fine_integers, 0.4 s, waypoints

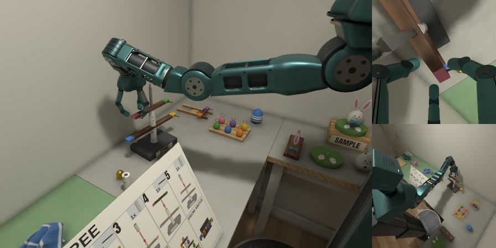R 654 144 205, -6 -2 -100, -51 86 1, 52, tips 0 -35 152, 29 17 152, -30 17 152. Base. Camera 32 612 617, 54 -66 -53, -77 -64 1
65373,14434,20462,8180,-29661,83,5231,0,-3472,15195,2934,1694,15237,-3010,1738,15233,0,0,0

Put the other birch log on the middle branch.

64790,17921,22870,10795,-29017,271,1962,0,-2557,15039,1880,1111,14888,-1961,1108,14904,-19,0,2
